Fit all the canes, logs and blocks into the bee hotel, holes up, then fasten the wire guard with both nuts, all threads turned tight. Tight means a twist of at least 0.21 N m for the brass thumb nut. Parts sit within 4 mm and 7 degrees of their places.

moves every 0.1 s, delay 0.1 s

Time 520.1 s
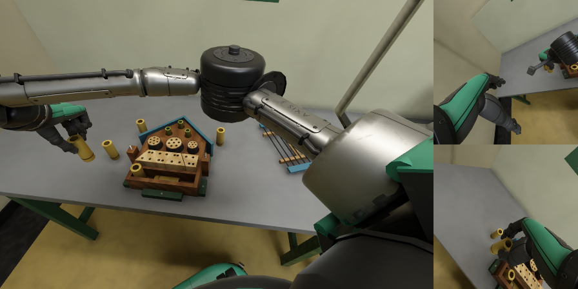C548 R414581324502600502476499597023t515528624i523565625m506567625r490543556l478542551e506533317 L384525275500600500531500405096t515512623i521394624m504394625r487393622l472396602e381525182 E472543

R498557501e499530495
R501547500e502531495
R501532500e502524496
R500518500
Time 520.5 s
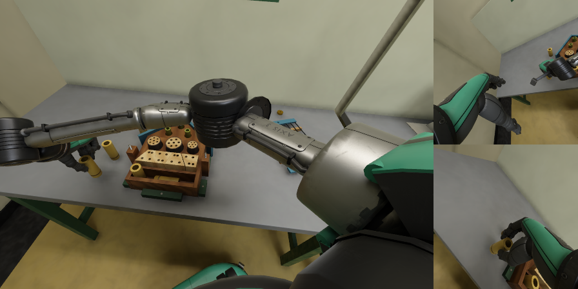C548 R412602324501600502476498597023t515528624i523565625m506567625r490543556l478542551e502544312 L384525275500600500531500405096t515512623i521394624m504394625r487393622l472396602e381525182 E472543

R500508500
R500504500
R501502500
hold
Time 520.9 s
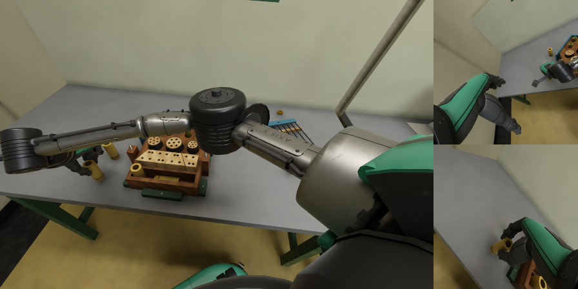C548 R412606324501600502476498597023t515528624i523565625m506567625r490543556l478542551e502547312 L384525275500600500531500405096t515512623i521394624m504394625r487393622l472396602e381525182 E472543

hold
hold
R500502500
R500505500
R500506500501500500500
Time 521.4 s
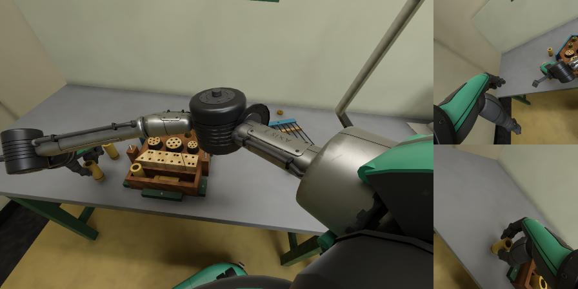C548 R412606324501600502476498597023t515528624i523565625m506567625r490543556l478542551e502548312 L384525275500600500531500405096t515512623i521394624m504394625r487393622l472396602e381525182 E472543

R500504500
R500503500
hold
hold
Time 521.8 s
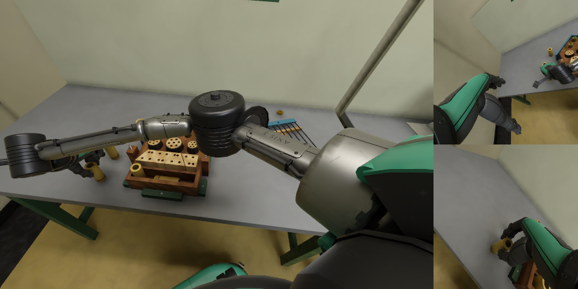C548 R412608324501600503476497597023t515528624i523565625m506567625r490543556l478542551e502549311 L384525275500600500531500405096t515512623i521394624m504394625r487393622l472396602e381525182 E472543

hold
Rt499504499i500499500m500498499
Rt501500500i500499500m500499500
Rt500499500i500501500m500501500
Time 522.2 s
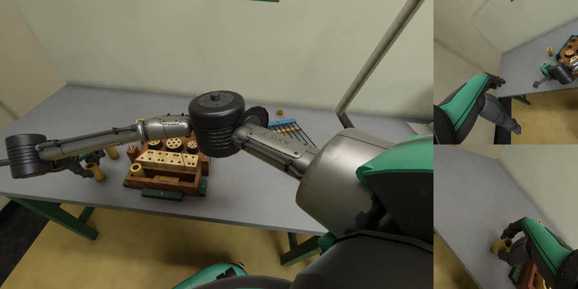C548 R412608324501600503476497597024t515528624i524566625m506567625r490543556l478542551e502549311 L384525275500600500531500405096t515512623i521394624m504394625r487393622l472396602e381525182 E472543

Rt500498500i500502500m500502500
Rt500498500i500503500m500503500
Rt500498500i500503500m500503500
Rt500492500i500509500m500508500r500498503l500498503
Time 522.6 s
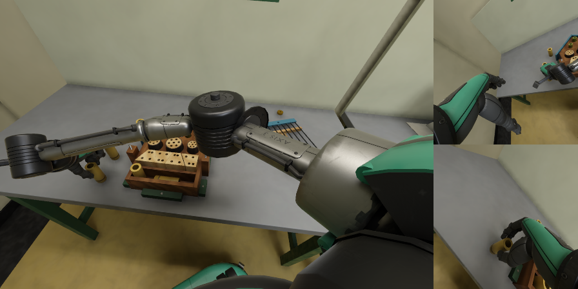C548 R412608324501600503476497597029t515525624i524568625m506570625r490543556l478542551e502549311 L384525275500600500531500405096t515512623i521394624m504394625r487393622l472396602e381525182 E472543

Rt500489500i500511500m500510500r500499503
Rt500490500r500498506l501498506
Rr500500504l500500504
Rr500499503l500500502
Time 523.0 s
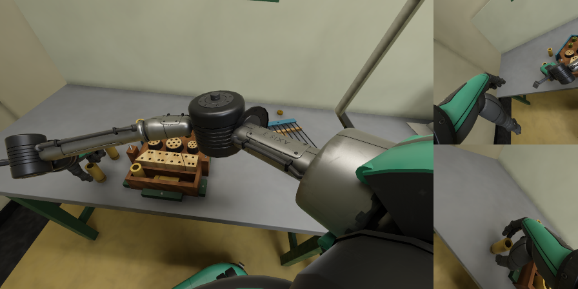C548 R412608324501600503476497597049t515515624i524579625m506580625r490541561l478540555e502549311 L384525275500600500531500405096t515512623i521394624m504394625r487393622l472396602e381525182 E472543

Rr500500502l500500502
Rr500500502
Rr500500502
Rr500500502l501500501
hold
Rr500499501l500500501
R500496500r500499501l500499501
R500489499
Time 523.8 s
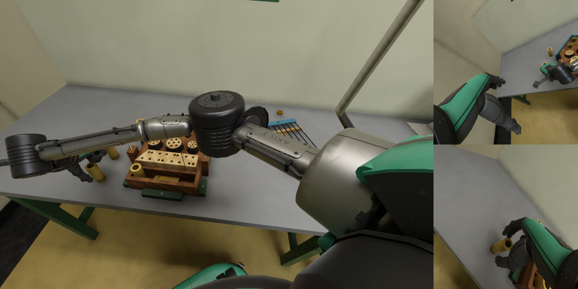C548 R412608324501600503476497597051t515513624i524579625m506580625r490541565l479540559e502549311 L384525275500600500531500405096t515512623i521394624m504394625r487393622l472396602e381525182 E472543

R500477499
R500463499499500500500
R500456500
R500457500498500500500e500479504
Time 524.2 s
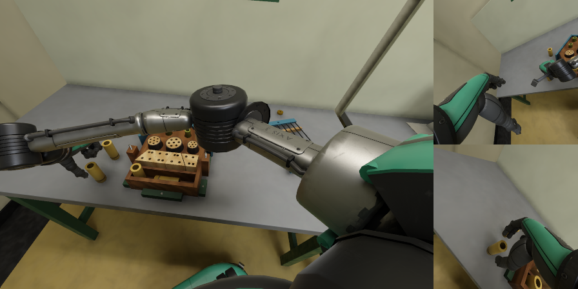C548 R412600324501600503476498597051t515513624i524580625m506580625r490540566l478539560e503545312 L384525275500600500531500405096t515512623i521394624m504394625r487393622l472396602e381525182 E472543

R500467500498500500500e501483503
R500478500498500501500e502488503
R500489499e501495502
R500495500
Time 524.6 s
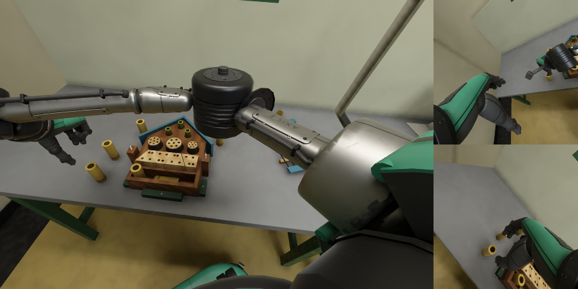C548 R412586324500600500476500597051t515513624i524580625m506580625r490540566l478539560e503539314 L384525275500600500531500405096t515512623i521394624m504394625r487393622l472396602e381525182 E472543

hold
hold
hold
R501506500t500501500m500499500
R502514501t500506499i500498500m500497499r500500499l500500499
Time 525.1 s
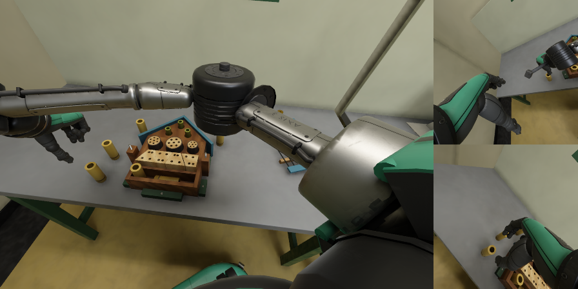C548 R412585324500600500476500597051t515513624i524580625m506580625r490540566l478539560e503538314 L384525275500600500531500405096t515512623i521394624m504394625r487393622l472396602e381525182 E472543

R502523502t500502500m500498500r500501500l501500500
R501527501t500502500i500499500
R501522500t500505500i500497500m500497500r500500499l500501499
R500513500t500501500i500499500m500499500r500499500l500501500
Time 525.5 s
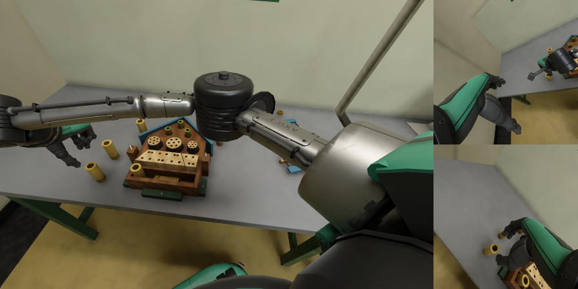C548 R413593324500600500476500597047t515516624i524578625m506578625r490541566l479539559e504542314 L384525275500600500531500405096t515512623i521394624m504394625r487393622l472396602e381525182 E472543

R501506500t500504500i500497500m500497500r500500499
R501503500t500498500i500499500m500499500r500500501l500500501
hold
R500500500i500501500m500501500
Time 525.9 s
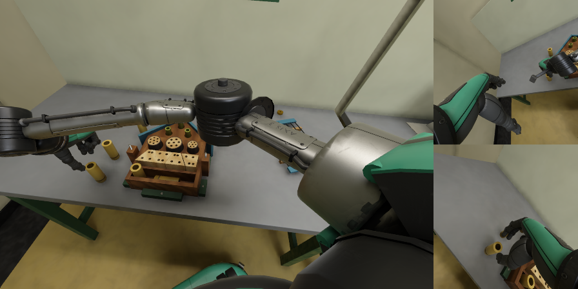C548 R413597324500600500476500597041t515520624i524575625m506575625r490540565l479540559e504544314 L384525275500600500531500405096t515512623i521394624m504394625r487393622l472396602e381525182 E472543

hold
hold
R500506500500499499500t500502500i500499500m500499500
R500512500t500507500i500497500m500496500r500500498l500500499
R500516500t500504500i500496500r499500500l501500500
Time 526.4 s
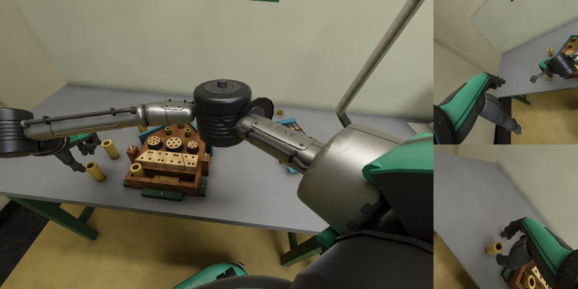C548 R413598324501600500475500597042t515518624i524576625m506576625r490540566l478539560e504544313 L384525275500600500531500405096t515512623i521394624m504394625r487393622l472396602e381525182 E472543

R500516500t500503500i500498500m500498500
R500513500i500499500m500498500r500500501
R500509500t500501500m500499500
R500504500t500507499i500497500m500496499r500500498l500500499
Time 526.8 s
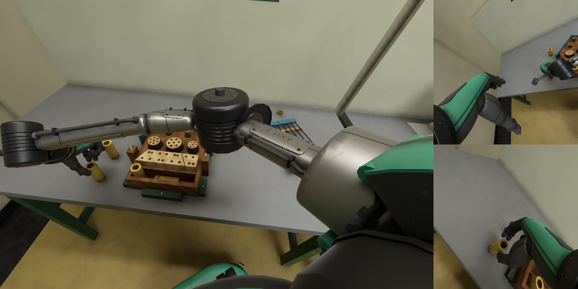C548 R413604324501600500475500597035t515522624i524573625m506572625r490540566l479539560e503547312 L384525275500600500531500405096t515512623i521394624m504394625r487393622l472396602e381525182 E472543

Rt499500500i500501500m500499500r500501500l500499500
Rt500505500i500498500m500497500r500500499l500500499
Rt500499501m500499501r500500501l500500501
Rt500503500i500496500m500496500
Rt500502500i500496500m500496500
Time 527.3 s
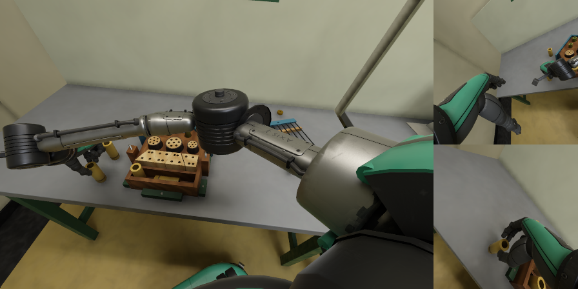C548 R413605324501600500475500597029t515526624i524571625m506569625r490540565l479539559e503548312 L384525275500600500531500405096t515512623i521394624m504394625r487393622l472396602e381525182 E472543

Ri500496500m500497500
Ri500501500m500499500
Rt500507498i500499499m500497498r500500498l501500498
Rt501512497i499497499m500495498r500500497
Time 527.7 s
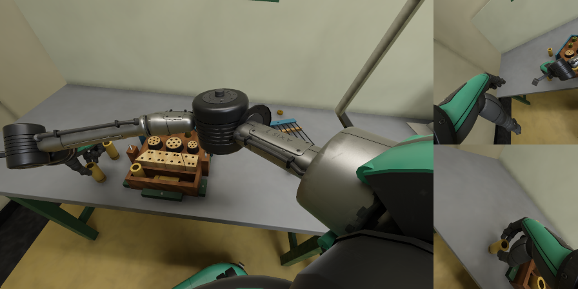C548 R413605324501600500475500597026t515526624i524568625m506567626r490540566l478539560e503548312 L384525275500600500531500405096t515512623i521394624m504394625r487393622l472396602e381525182 E472543

Rt501512497i499496499m500494498l501500497
Ri499495499m500493498r500500497l501500497
Rt500511497r500500497
Rr500500497l500500498
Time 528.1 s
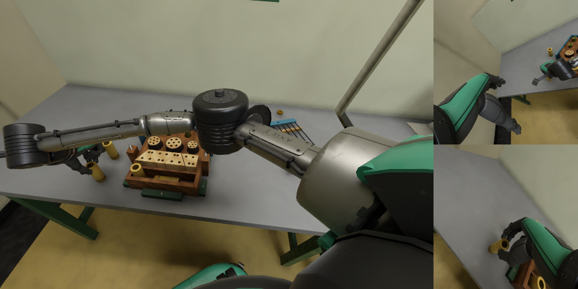C548 R413605324501600500475500597023t516529624i523568625m506567625r490540563l479539557e503548312 L384525275500600500531500405096t515512623i521394624m504394625r487393622l472396602e381525182 E472543

Rr500500497l500500498
hold
Rr500501497l500501498
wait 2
R500494500i500495499r500501499l500501498
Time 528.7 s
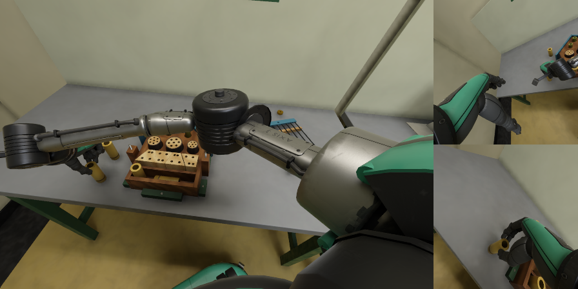C548 R413605324501600500475500597023t515529624i523567625m507567625r490541558l479540553e503548312 L384525275500600500531500405096t515512623i521394624m504394625r487393622l472396602e381525182 E472543

R500485500e500490502
R500470500e500483504
R501457499t500509498i499497500m499494498r499501499l500501499e501479505
R505445499t500508498e504475508
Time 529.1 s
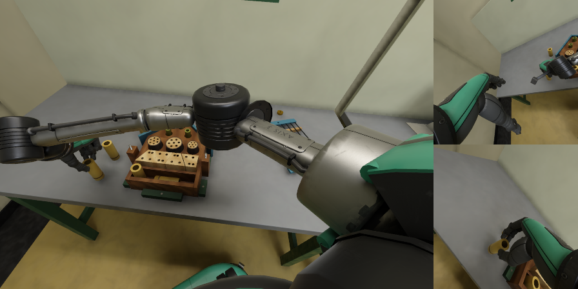C548 R412600324501600500475500597023t515529624i524567625m507567625r490541557l478541551e503545313 L384525275500600500531500405096t515512623i521394624m504394625r487393622l472396602e381525182 E472543

R512441499r499501499e509465511
R532454498r500501499e526470520
R552471497t500509498i500496499e544483527
R565488496t500511498i500495499m500493498e554497528
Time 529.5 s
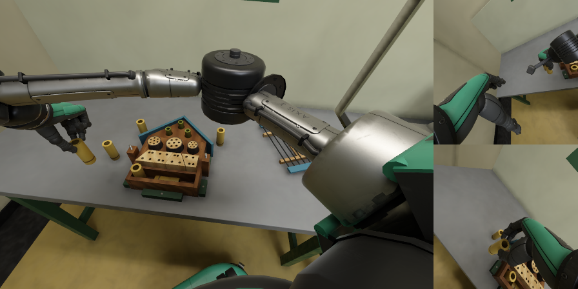C548 R418578324500600500475500597023t515529624i523567625m506567625r490543556l478542551e508533318 L384525275500600500531500405096t515512623i521394624m504394625r487393622l472396602e382525182 E472543

R568497496e556502523
R567502495e558503518
R564505495t500509498i499497499m500494498e556504513
R553511495t499506498i499498499m501496498
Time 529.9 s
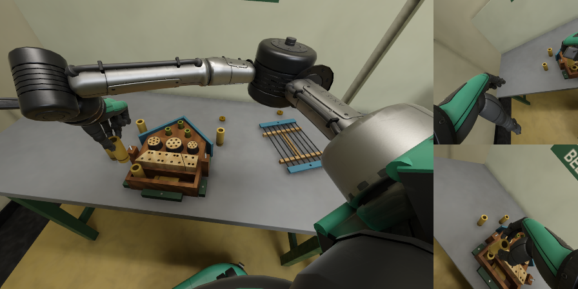C548 R444575322500600500475500597023t515529625i524567625m506567625r490543556l478542550e531532328 L384525275500600500531500405096t515512623i521394624m504394625r487393622l472396602e381525182 E472543

R540516497t499505499i500499500m501496499r500500501l501499501
R523516498t499504499m500497499r500499502l501499502
R510512499t500506499i500498500m500496499
R502508500
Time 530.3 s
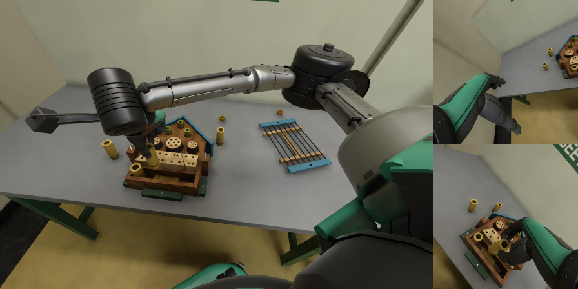C548 R461580321500600500475500597024t514528625i524567625m506567626r490542557l478541551e546535330 L384525275500600500531500405096t515512623i521394624m504394625r487393622l472396602e381525182 E472543

R500504500t501505499i499499499m500496499r500500501l500500501
R500502500t500504499m500497499r500500501l500500501
R501501500t500503499r500500502l500499502
Rt500505499i500499500m500496499
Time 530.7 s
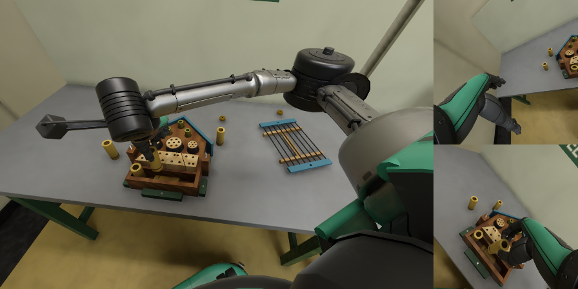C548 R462582321501600500475500597024t515528625i523567625m506567626r490542558l478541553e547536330 L384525275500600500531500405096t515512623i521394624m504394625r487393622l472396602e381525182 E472543

Rt501508498i500498500m500495498
Rt501510497i500496499m500494498r500500498l501501499
Rt501509498l501501498
Rt500508498r500501497
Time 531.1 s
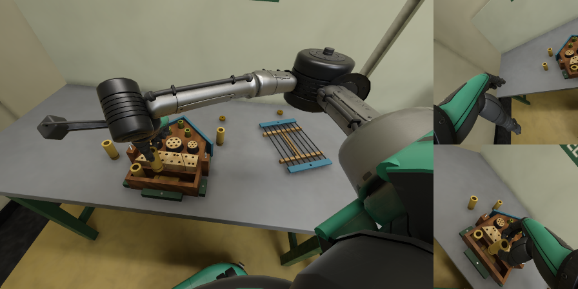C548 R462582321501600500475501597023t515528624i524567625m506567625r490542559l478540554e547536330 L384525275500600500531500405096t515512623i521394624m504394625r487393622l472396602e381525182 E472543

R500501499500500501500t500509498l500501498
R500503499t500510498
R500507500
R500511500
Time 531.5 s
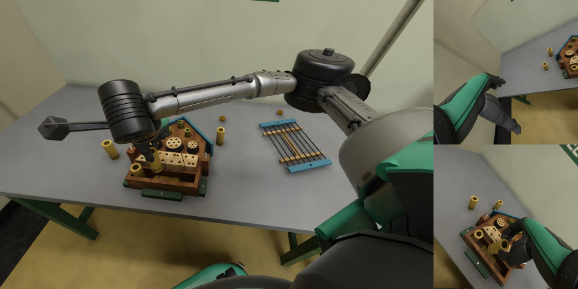C548 R462583321500600500475500597023t515528624i524567625m507566625r490543557l478542551e547537330 L384525275500600500531500405096t515512623i521394624m504394625r487393622l472396602e381525182 E472543

R499512500
R497511500t500508498i499497500r500501499
R497507500i499498500
R498504500t500507498m500495498
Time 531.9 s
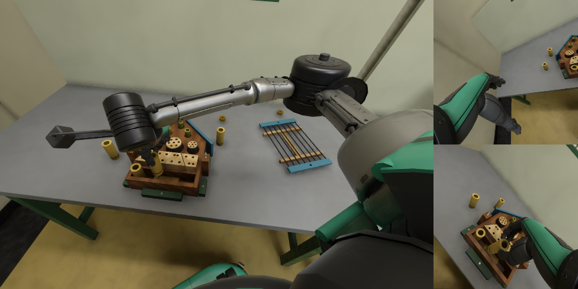C548 R462587321500600500475500597023t515528624i524567625m507566625r490543556l478542551e547539330 L384525275500600500531500405096t515512623i521394624m504394625r487393622l472396602e381525182 E472543

R499502500t500506498m500496498r500499500
Rt500506499m500496499r500499501l500499501
hold
Rt501509498i500497499m499495498
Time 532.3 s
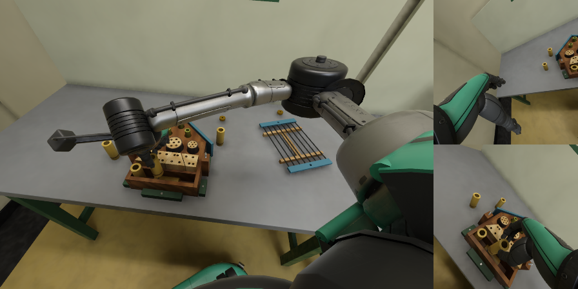C548 R461589321500600500475500597024t515528624i523567625m507566625r490543556l478542551e547540330 L384525275500600500531500405096t515512623i521394624m504394625r487393622l472396602e381525182 E472543

Rl500501500
Rt501508498i500498499m500495498
hold
R501501500501500501500t500508498i500497500
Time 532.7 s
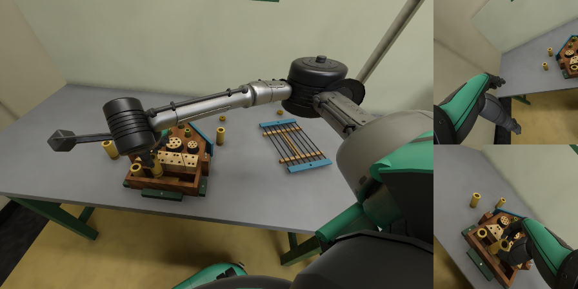C548 R461589321500600500475500597023t515528624i524567625m506566625r490542557l478542552e547540330 L384525275500600500531500405096t515512623i521394624m504394625r487393622l472396602e381525182 E472543

R501503501501500502500t500509498r499501499
R501506500500500502500i499496499m500494498l501500499
R500507500i499497499e502500500
R500508500t500507498m500495499
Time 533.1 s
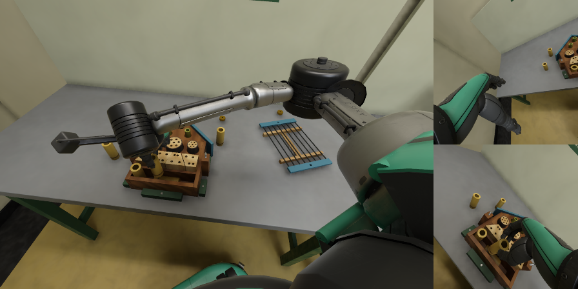C548 R461590321498600500475499597023t516528624i524567625m507566625r490543556l478542551e548540330 L384525275500600500531500405096t515512623i521394624m504394625r487393622l472396602e381525182 E472543

R500507501i500498500
Rl500500501
R500501500
hold
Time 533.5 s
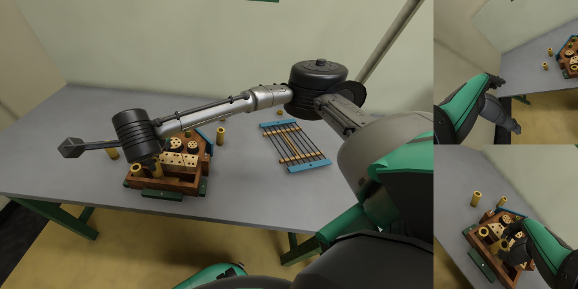C548 R461593321498600500475500597024t516528624i524567625m507567626r490543556l478542551e548541330 L384525275500600500531500405096t515512623i521394624m504394625r487393622l472396602e381525182 E472543

Rt499506499m499496498r500499501
Rl501499501
hold
R501501500i499499499m500496499r500500501
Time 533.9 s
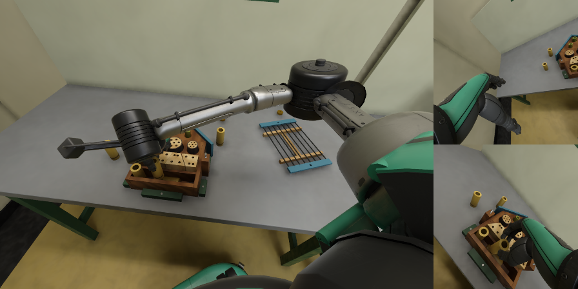C548 R461593321498600500475499597024t515528624i524567625m506566625r490542557l478542552e548541330 L384525275500600500531500405096t515512623i521394624m504394625r487393622l472396602e381525182 E472543

R501505500t500506499
R501510500
R501515500t501507498i500498499
R500516500t501508498i500497499m500495498r500500499
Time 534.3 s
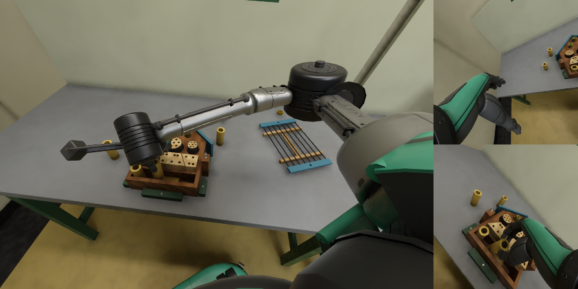C548 R461595321498600500475499597024t515528625i523567625m506567625r490542558l478541553e548542329 L384525275500600500531500405096t515512623i521394624m504394625r487393622l472396602e381525182 E472543

R500511499l500500499
R500506499t500510498i499495500m500494498
Rt500512497i499494499m500493498r500501499l500501499
R501502500t500513497r500501499
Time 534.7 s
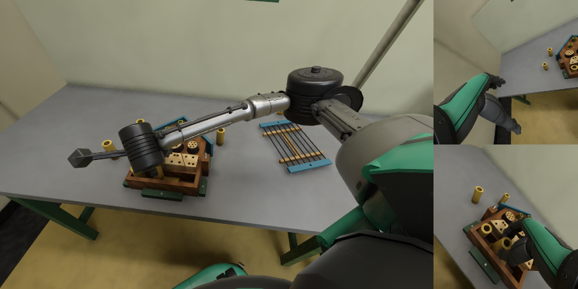C548 R461599321498600500475499597023t515529624i524567625m506566625r490542557l478541552e548544329 L384525275500600500531500405096t515512623i521394624m504394625r487393622l472396602e381525182 E472543

Rt500512497m500494498
Rt500510497i499496499r500500499
R501501500t500509498m500495499
R501496500t500508498
R501489500
R500481500t500507498i500497499m500496498
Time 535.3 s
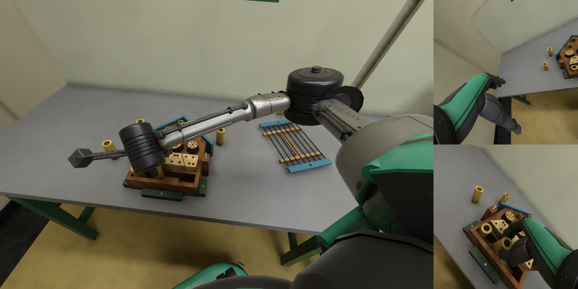C548 R461599321498600500475500597023t515528624i524567625m506566625r490543556l478542551e548544329 L384525275500600500531500405096t515512623i521394624m504394625r487393622l472396602e381525182 E472543

R500477500t499505499i500498500m500497499r500500501e500486502
R500481500l501499501e499489501
R500487500t500506498
R500494500
